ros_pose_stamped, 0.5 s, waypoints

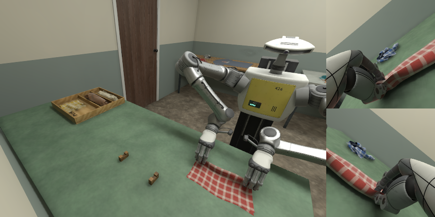R 632 -177 847, 46 0 -89, 89 1 46, 0, tips 18 48 132, 25 62 135, 6 64 135, -11 58 131. L 640 20 850, 46 -3 -89, -89 6 -46, 0, tips 19 -52 131, 25 -65 136, 6 -60 134, -12 -57 131. Base. Camera 1156 -73 1410, -73 -48 -50, -56 82 3
right_pose: {position: {x: 0.6320, y: -0.1772, z: 0.8467}, orientation: {x: 0.685, y: 0.690, z: 0.167, w: 0.167}}
right_gripper: {position: 0.0000}
right_thumb: {thumb_x: 0.0184, thumb_y: 0.0481, thumb_z: 0.1316}
right_index: {index_x: 0.0249, index_y: 0.0625, index_z: 0.1350}
right_middle: {middle_x: 0.0064, middle_y: 0.0638, middle_z: 0.1349}
right_ring: {ring_x: -0.0111, ring_y: 0.0580, ring_z: 0.1314}
left_pose: {position: {x: 0.6402, y: 0.0201, z: 0.8503}, orientation: {x: -0.664, y: 0.710, z: -0.170, w: 0.163}}
left_gripper: {position: 0.0000}
left_thumb: {thumb_x: 0.0190, thumb_y: -0.0518, thumb_z: 0.1308}
left_index: {index_x: 0.0245, index_y: -0.0645, index_z: 0.1360}
left_middle: {middle_x: 0.0055, middle_y: -0.0601, middle_z: 0.1337}
left_ring: {ring_x: -0.0115, ring_y: -0.0575, ring_z: 0.1313}
base: {forward: 0.0000, left: 0.0000, turn_left: 0.000}

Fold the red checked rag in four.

right_pose: {position: {x: 0.6271, y: -0.1777, z: 0.8444}, orientation: {x: 0.685, y: 0.687, z: 0.169, w: 0.175}}
right_thumb: {thumb_x: 0.0203, thumb_y: 0.0697, thumb_z: 0.1205}
right_index: {index_x: 0.0221, index_y: 0.0464, index_z: 0.1285}
right_middle: {middle_x: 0.0061, middle_y: 0.0554, middle_z: 0.1313}
left_pose: {position: {x: 0.6338, y: 0.0215, z: 0.8457}, orientation: {x: -0.663, y: 0.708, z: -0.177, w: 0.165}}
left_thumb: {thumb_x: 0.0210, thumb_y: -0.0708, thumb_z: 0.1208}
left_index: {index_x: 0.0220, index_y: -0.0448, index_z: 0.1282}
left_middle: {middle_x: 0.0056, middle_y: -0.0548, middle_z: 0.1311}
left_ring: {ring_x: -0.0115, ring_y: -0.0574, ring_z: 0.1313}
base: {forward: 0.0000, left: 0.0001, turn_left: 0.000}
